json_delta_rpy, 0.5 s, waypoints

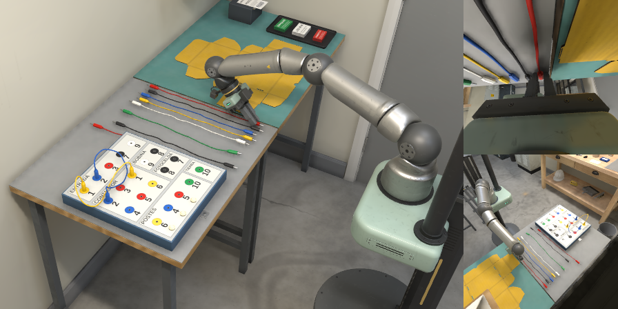R 584 -129 16, -70 0 -72, -1 -100 0, 11. Camera -1 1363 1284, 30 -68 -67, -89 -45 6

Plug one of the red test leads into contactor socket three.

{"arm": {"position": {"x": -4.6, "y": 8.9, "z": 20.0}, "rotation": {"roll": 0.0, "pitch": -0.1, "yaw": 0.0}, "grip": 0.00}}
